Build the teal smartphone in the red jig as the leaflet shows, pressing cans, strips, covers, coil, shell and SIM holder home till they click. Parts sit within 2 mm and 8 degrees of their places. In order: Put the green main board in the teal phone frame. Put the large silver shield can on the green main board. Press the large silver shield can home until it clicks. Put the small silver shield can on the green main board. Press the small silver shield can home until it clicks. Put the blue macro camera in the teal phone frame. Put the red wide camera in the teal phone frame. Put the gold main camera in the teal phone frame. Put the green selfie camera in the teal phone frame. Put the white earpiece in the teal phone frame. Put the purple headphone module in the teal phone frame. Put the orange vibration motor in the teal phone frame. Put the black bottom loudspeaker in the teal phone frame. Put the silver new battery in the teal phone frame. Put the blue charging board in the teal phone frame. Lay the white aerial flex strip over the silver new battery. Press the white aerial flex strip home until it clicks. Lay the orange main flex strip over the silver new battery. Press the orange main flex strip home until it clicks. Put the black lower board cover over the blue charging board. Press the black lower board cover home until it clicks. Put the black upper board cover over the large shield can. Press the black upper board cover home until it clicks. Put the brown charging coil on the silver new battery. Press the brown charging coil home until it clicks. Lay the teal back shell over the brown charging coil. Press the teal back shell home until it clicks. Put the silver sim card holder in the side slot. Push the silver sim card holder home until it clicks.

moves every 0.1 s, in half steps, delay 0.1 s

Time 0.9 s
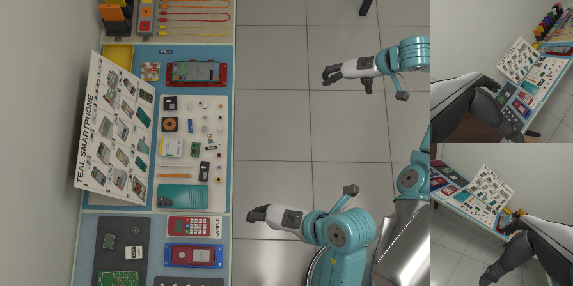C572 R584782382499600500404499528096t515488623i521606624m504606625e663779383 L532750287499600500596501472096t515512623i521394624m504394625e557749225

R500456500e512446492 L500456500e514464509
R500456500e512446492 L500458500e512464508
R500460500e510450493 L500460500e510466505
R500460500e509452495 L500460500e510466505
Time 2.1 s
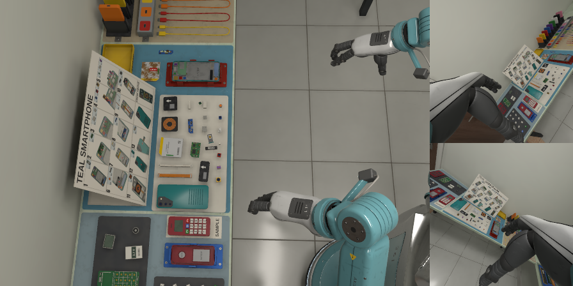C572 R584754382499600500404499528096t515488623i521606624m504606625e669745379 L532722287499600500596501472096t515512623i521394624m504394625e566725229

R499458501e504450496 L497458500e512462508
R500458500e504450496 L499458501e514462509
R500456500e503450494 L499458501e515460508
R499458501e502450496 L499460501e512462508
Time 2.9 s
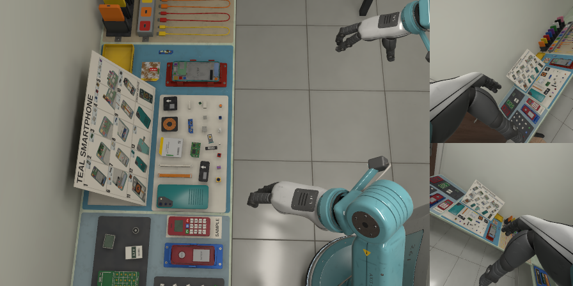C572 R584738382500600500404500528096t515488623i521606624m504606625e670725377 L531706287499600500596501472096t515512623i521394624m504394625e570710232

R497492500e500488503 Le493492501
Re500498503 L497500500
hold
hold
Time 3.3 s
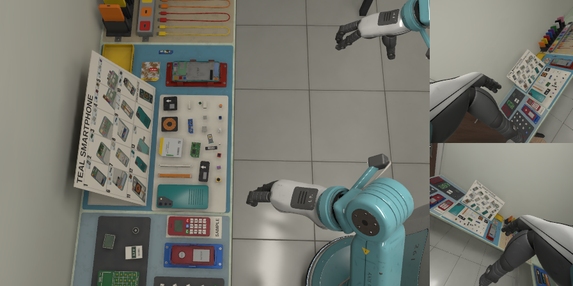C572 R583737382500600500404500528096t515488623i521606624m504606625e670723378 L530705287499600500596501472096t515512623i521394624m504394625e569709232

hold
hold
Ri498500500m500487500
Ri496500500m500461491
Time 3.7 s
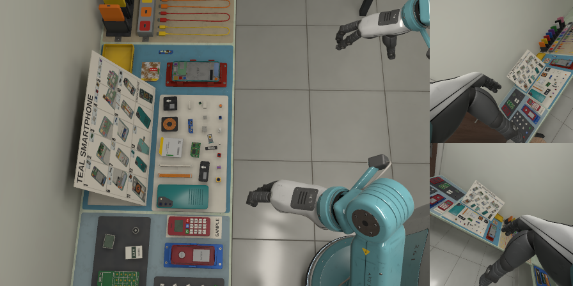C572 R583737382500600500404500528096t515488623i521606624m504603625e670723378 L531705287499600500596501472096t515512623i521394624m504394625e569709232

Ri495500500m501444468
Rm502455454
Ri498500500m502479461
hold
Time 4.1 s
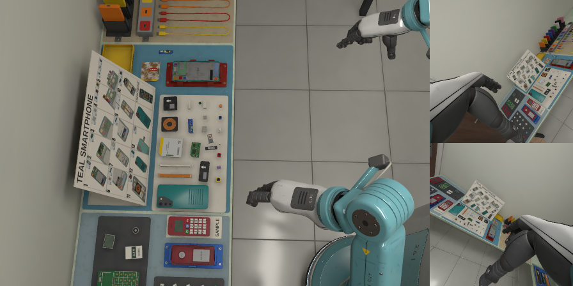C572 R584737382500600500404500528071t515488623i516604624m506544581e670723378 L531705287499600500596501472096t515512623i521394624m504394625e569709232

hold
hold
Rt500504501i500496501 L508496490e501492483
Rt500510501i500490501 L515496478e492484459
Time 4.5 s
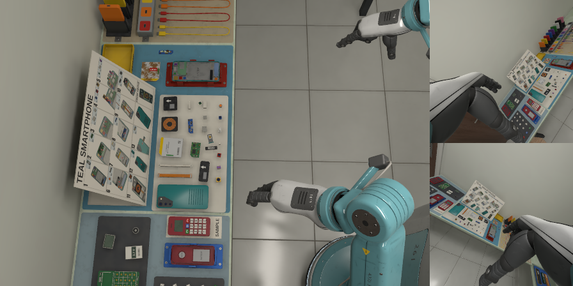C572 R583737382500600500404500528070t515489623i516604624m506544575e670723378 L531705287499600500596501472096t515512623i521394624m504394625e569709231

Rt500512501i500488501 L523500460e480484437
Rt500511499i500487495 L532502446e478484423
Rt500510494i500487488 L540500431e486482407
Rt500512487i501487483 L548500422500500497500e496478401
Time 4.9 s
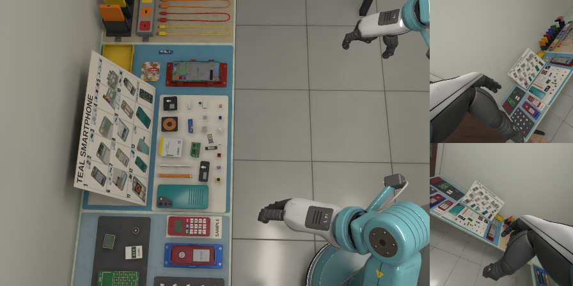C572 R583737382500600499404500528045t516504623i516585620m506544575e670723378 L537705276499600500596501472096t515512623i521394624m504394625e565705214

Rt501511484i501490488 L552500415e506480400
Rt501510488i501490494 L554500413e513484404
Rt501511494i500497499 L552498415e520486409
Rt500507499i500498500 L554498416e527490413
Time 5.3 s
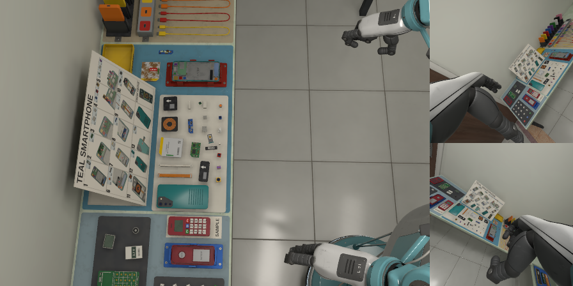C572 R583736382500600499404500528024t517519607i517573608m506544575e670723378 L549705257499600501596501472096t515512623i521394624m504394625e567702193

Rt499501499i500496499m500500499 L554498416e532492417
Ri500498500 L551498416e538496420
Rt500501499i500498500 L549498420e540498425
Rt501502500i500500501 L545500427e541502433
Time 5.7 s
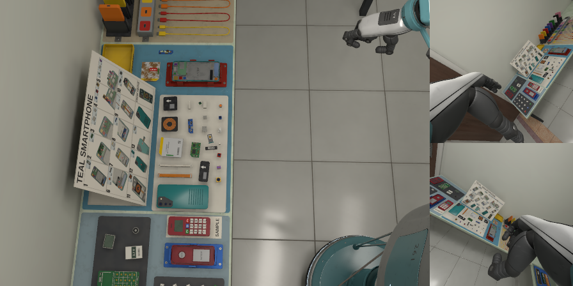C572 R584737382500600499404500528021t516521606i517570607m506544574e670723378 L559705239500600501596500472096t515512623i521394624m504394625e574701175

Ri501497499 L538498438e540502442
Rt500501500i500499500m500500501 L534498448e535502452
Rt500501500i500501500 L527500459e529502463
L520500468e524504473
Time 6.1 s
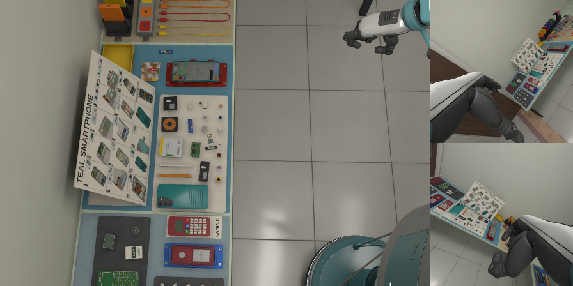C572 R584736382500600500404500528018t517523606i517569607m506544574e670723378 L567705228500600501596500472096t515512623i521394624m504394625e582702164

Ri500501500 L512500478e516504482
L506498489e509502492
L503498494
L501500499
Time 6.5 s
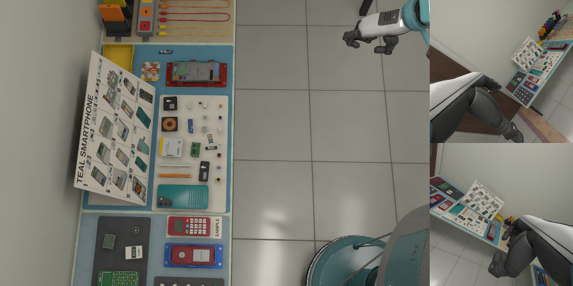C572 R584737382500600500404500528018t517524606i517570608m506544575e670723378 L569705224500600500596500472096t515512623i521394624m504394625e584702161

hold
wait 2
R500504503
R497518508
R494536514500498497500
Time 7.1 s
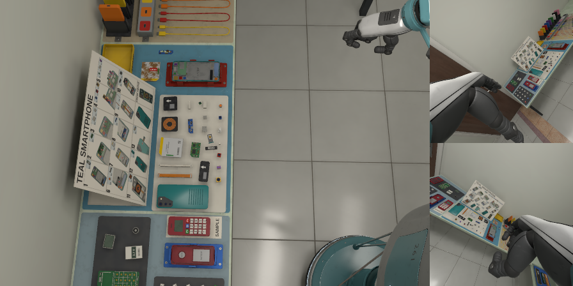C572 R583737383500600500404500528018t517524606i517570608m506544575e670724378 L569705224500600500596500472096t515512623i521394624m504394625e584702161

R489554521500498494500e489534521
R486574523499498493500e483550529
R485592525499496493500e483564532
R483608523498496491500e484574530
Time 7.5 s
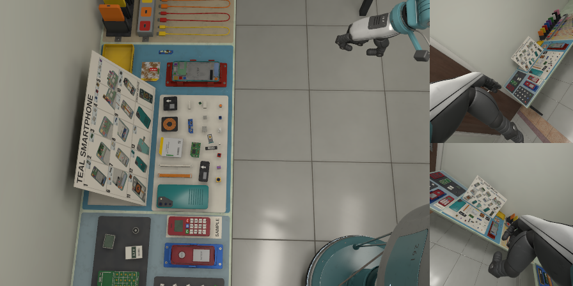C572 R581750387504600499404504526018t517524606i517570608m506544575e667734384 L569705224500600500596500472096t515512623i521394624m504394625e584702161

R482622516498494491500e483588529
R483634508499492493500e485602525
R485642498497492494500
R487646482497492494500
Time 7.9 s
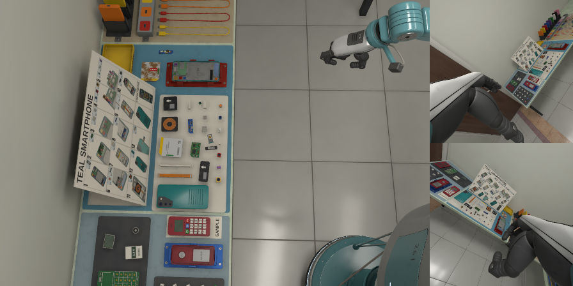C572 R578778390510600498403510522018t517524606i517570608m506544575e664755389 L569705224500600500596500472096t515512623i521394624m504394625e584702161

R489646470497490497500
R491640457496490498500
R493632444496492501500e498614474
R496620433497492503500e500618462
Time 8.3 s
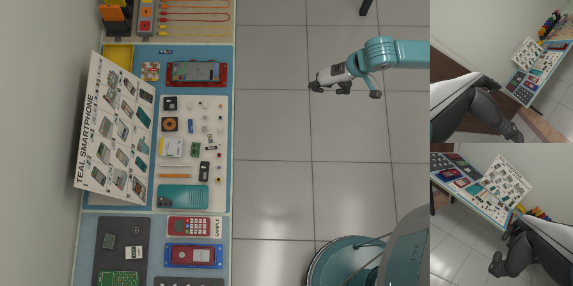C572 R575808382512599496402513515018t517524606i517570608m506544575e662781386 L569705224500600500596500472096t515512623i521394624m504394625e584702161

R498608426496492504500e502616452
R498590423495494507500e507602445
R498576423495496510500e510592440
R499560428495498510500e511580438
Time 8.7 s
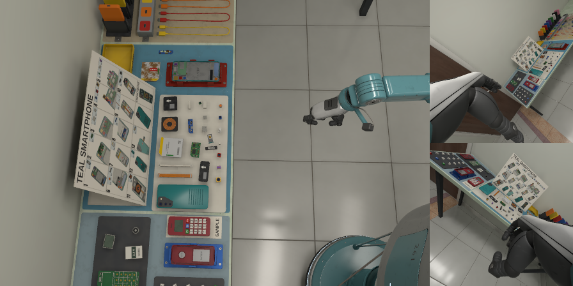C572 R574830366508599493401509510018t517524606i517570608m506544575e663804375 L569705224500600500596500472096t515512623i521394624m504394625e584702161

R499548433494500508500e510568440
R500536441494502508500e508556444
R501526450495502507500e509544451
R500518462497502506500e506532459
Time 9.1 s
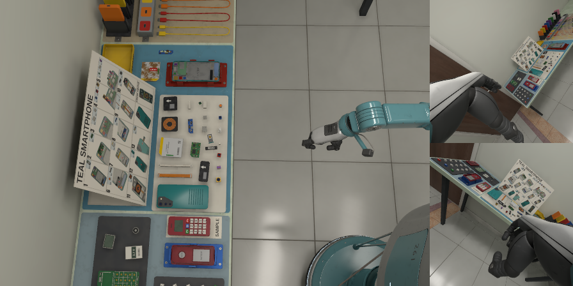C572 R574840352502599489401503510018t517524606i517570608m506544575e665816363 L569705224500600500596500472096t515512623i521394624m504394625e584702161

R500510473498502504500e504522469
R501506483e502514482
R500502494499500501500
R499500499
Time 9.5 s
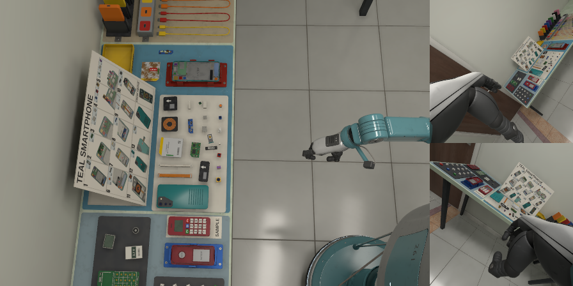C572 R574842347499599488401500511018t517524606i517570608m506544575e666820358 L569705224500600500596500472096t515512623i521394624m504394625e584702161

hold
hold
hold
B502497503
B507491508
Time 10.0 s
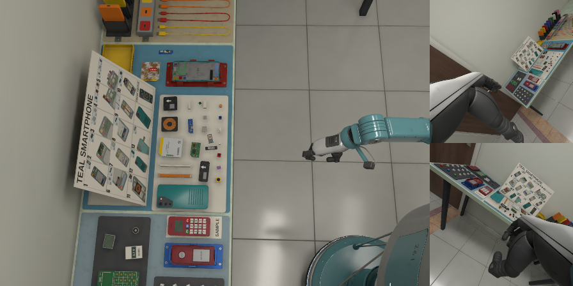C572 R573842347499599488401500511018t517524606i517570608m506544575e665820359 L569705224500600500596500472096t515512623i521394624m504394625e584702162

B513483515
B519476522
B525469528
B530464533
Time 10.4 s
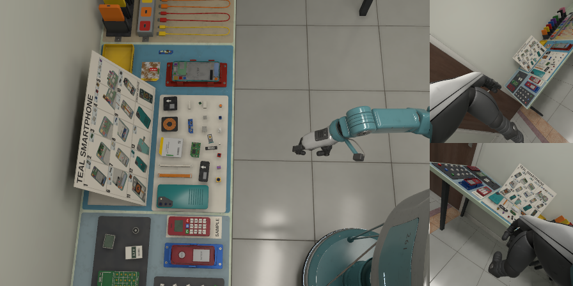C572 R563842354499599488400500504018t517524606i517570608m506544575e653820372 L566705231500600500598500478096t515512623i521394624m504394625e585702170

B534459538
L497500503 B537455542
B540452545
B542450547
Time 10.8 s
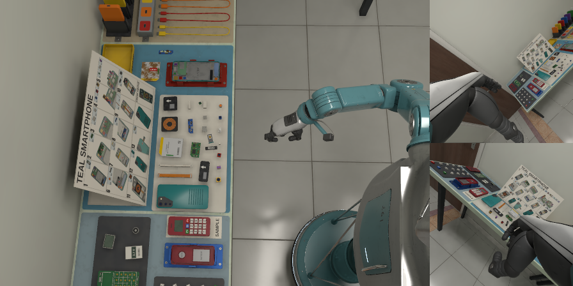C572 R540842366501599488400500491018t517524606i517570608m506544575e627820395 L559705245500600500600500491096t515512623i521394624m504394625e586702186

B543449549
B543449549
B542450547
B540452545
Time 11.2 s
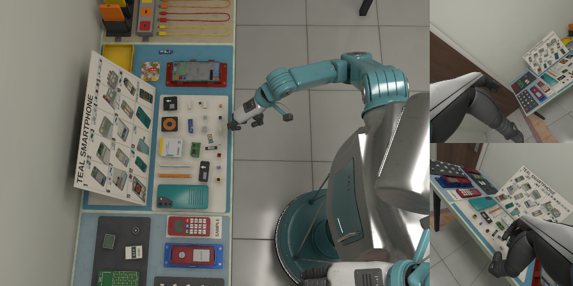C572 R511842377503599488403500476018t517524606i517570608m506544575e594820418 L548705259500600500600500506096t515512623i521394624m504394625e584702205

B537455542
B534459538
B530463534
B525469529
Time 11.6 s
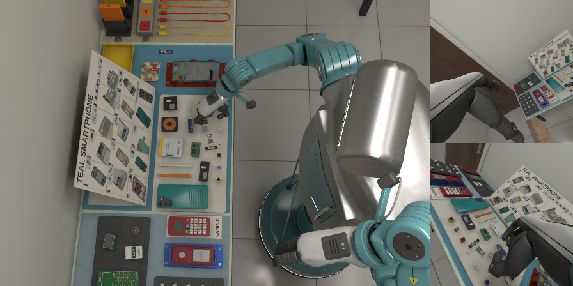C572 R487842382505599488406500465018t517524606i517570608m506544575e564820433 L537705270500600500598500518096t515512623i521394624m504394625e580702220

B519476523
B514483516
B508490509
hold
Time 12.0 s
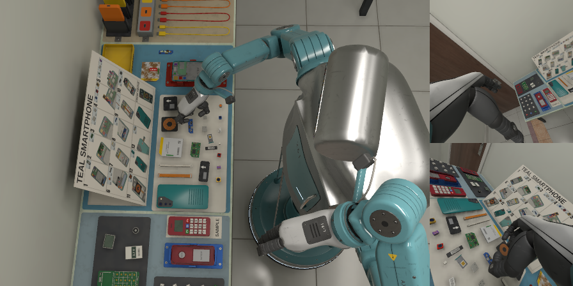C572 R476842383505599489408500460018t517524606i517570608m506544575e550820438 L533705274500600500597500523096t515512623i521394624m504394625e578702227

hold
hold
hold
hold
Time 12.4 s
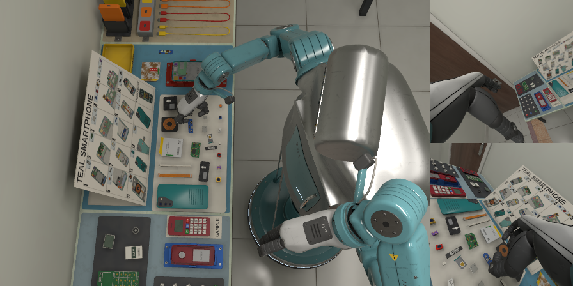C572 R477842383505599489408500460018t517524606i517570608m506544575e551820438 L533705273500600500597500523096t515512623i521394624m504394625e578702227

R500502492500506500500t500501500
R501504480500514500500t500503499i500497499m500500499
R500518470500524500500t500501500i500499500
R500538462500534500500t500502500i500498500
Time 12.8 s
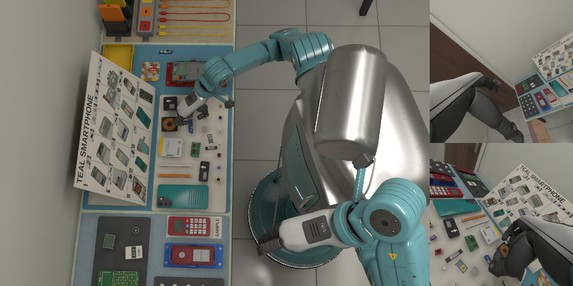C572 R476843379504599488405500469016t517525606i517569607m506544574e551823434 L533705274500600500597500523096t515512623i521394624m504394625e578702227

R499554455500540500500t500500501i500500501
R501560453501542501500m500500501
R501558459501540501500t500499500i500501500
R500552467501536501500
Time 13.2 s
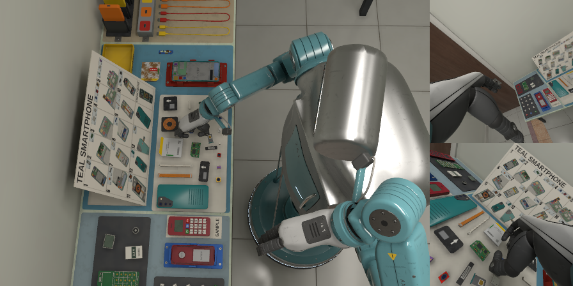C572 R476855369501599488400500499016t517525607i517569608m506544574e556831417 L533705274500600500597500523096t515512623i521394624m504394625e578702227

R500542476501528501500
R501532483500520500500
R500522492500514500500
R500514497500508500500
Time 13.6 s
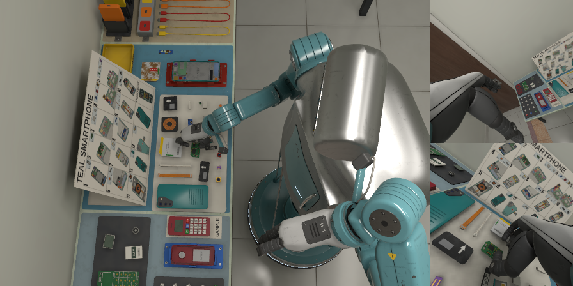C572 R476863365498599488401500515016t517525606i517569608m506544575e560834408 L533705274500600500597500523096t515512623i521394624m504394625e578702227

hold
hold
hold
R501508499
R502518496
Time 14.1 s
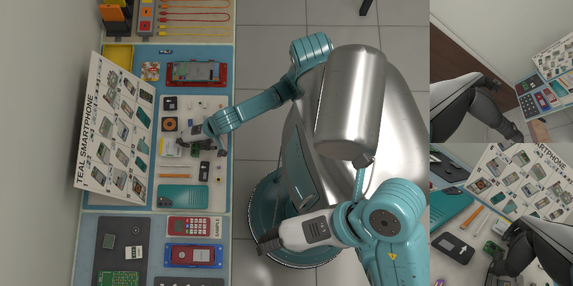C572 R476863365498599488401500516016t517525606i517569608m506544575e560834408 L533705274500600500597500523096t515512623i521394624m504394625e578702227

R502524496
R500522497
R499516499
R500508500
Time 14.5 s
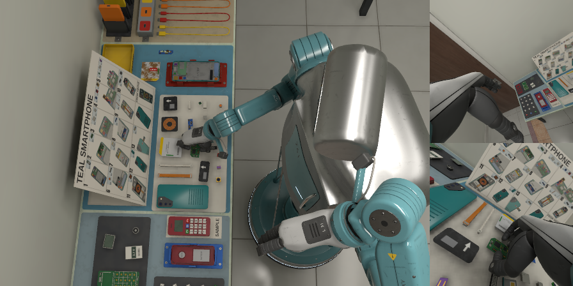C572 R476868365498599488401500516016t517525606i517569608m506544575e561834407 L533705274500600500597500523096t515512623i521394624m504394625e578702227

R500502500
hold
hold
Rt501505500i501495500
hold
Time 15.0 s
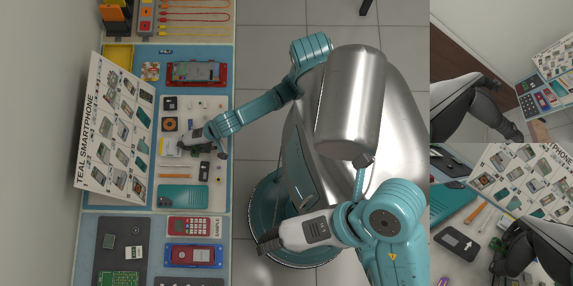C572 R476869365498599488401500516015t517526606i517568608m506544575e561834407 L533705274500600500597500523096t515512623i521394624m504394625e578702227

Ri501495500
Rt500500499i500499499m500500499
Rt500502498i500497498m500500497
hold
Rt500504499i500496499m500500497
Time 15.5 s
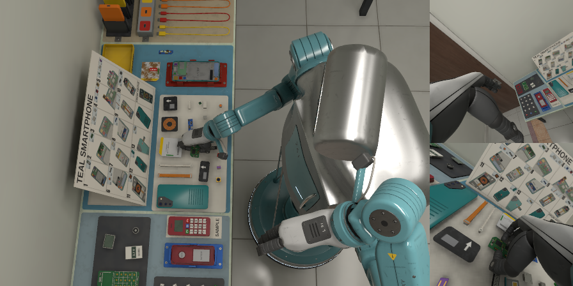C572 R476869365498599488401500516014t517526606i517567608m506544573e561834407 L533705274500600500597500523096t515512623i521394624m504394625e578702227

R500496500m500500497
R500488500m500500497
R500480500m500500497
R500478500
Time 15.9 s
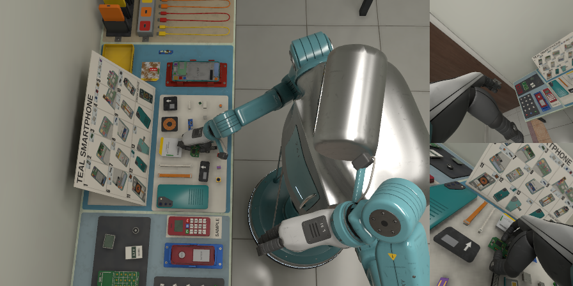C572 R476867365498599488401500516014t517527607i517567608m506544569e561834407 L533705274500600500597500523096t515512623i521394624m504394625e578702227

R500482500m500500497
R500488500
hold
Rm500501498
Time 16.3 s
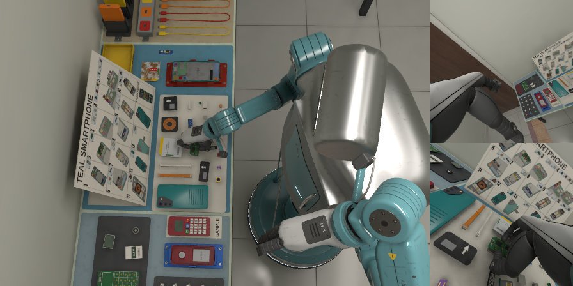C572 R476864365498599488401500516014t517527607i517566608m506544566e560834407 L533705274500600500597500523096t515512623i521394624m504394625e578702227

hold
hold
R498492507
R496482517
R494476538500498500500
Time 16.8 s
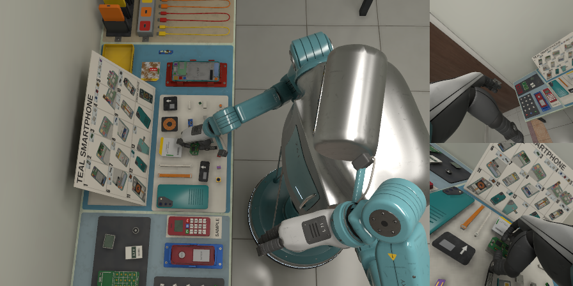C572 R476862366498599488401500516014t517527607i517566608m506545564e560834408 L533705274500600500597500523096t515512623i521394624m504394625e578702227

R492476559
R486478580500498500500
R483480594500496500500e498474575
R484484601
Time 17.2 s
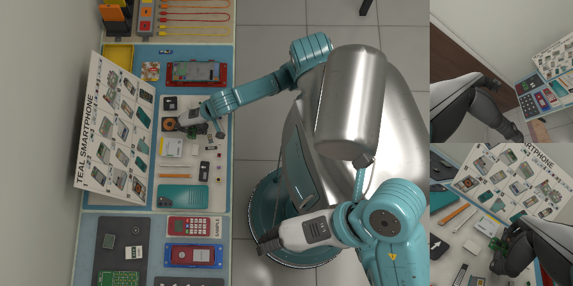C572 R474857382499599488401500514014t517527607i517566608m506545564e560830420 L533705274500600500597500523096t515512623i521394624m504394625e578702227

R482486603497498500500
R482490603497496500500
R482494603500496500500
R484498604
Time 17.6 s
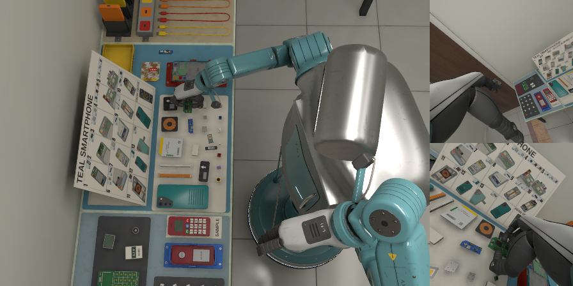C572 R470855405499599486401501512014t517527607i517566608m506545564e561822435 L533705274500600500597500523096t515512623i521394624m504394625e578702227

R482498603500498500500
R483502597499496501500
R484506590
R486508577500498500500
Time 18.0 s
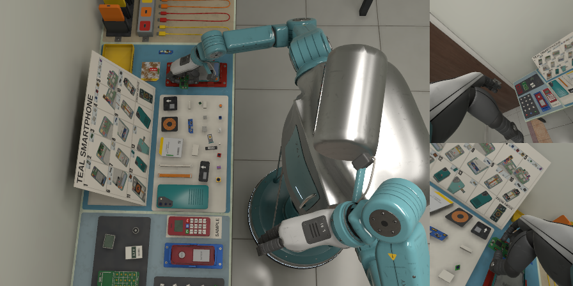C572 R467856426499599486400500510014t517527607i517566608m506545564e563815444 L533705274500600500597500523096t515512623i521394624m504394625e578702227

R490510563
R493514549
R495516537
R496514520501498501500
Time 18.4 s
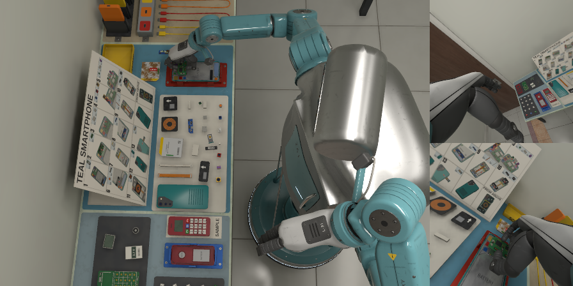C572 R465858437499599486400500509014t517527607i517566608m506545564e562812447 L533705274500600500597500523096t515512623i521394624m504394625e578702227

R497510508
R500506503500500500500
hold
hold
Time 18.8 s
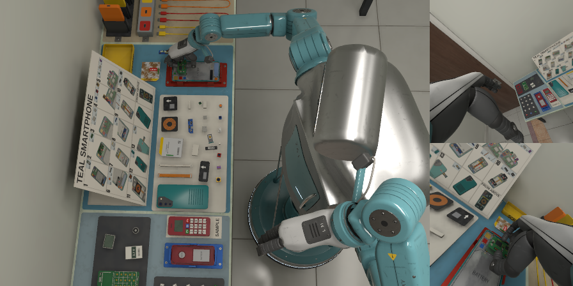C572 R465860438499599486400500508014t517527607i517566608m506545564e562812447 L533705274500600500597500523096t515512623i521394624m504394625e578702227

hold
hold
R501500499
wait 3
R500508500499500499500
R499516501
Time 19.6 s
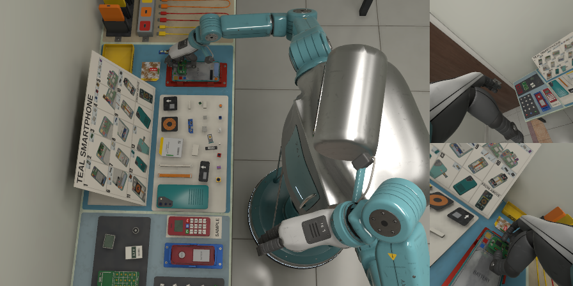C572 R465860438499599485400500508014t517527607i517566608m506545564e562812447 L533705274500600500597500523096t515512623i521394624m504394625e578702227

R497520503
R498518504
R500512503
hold
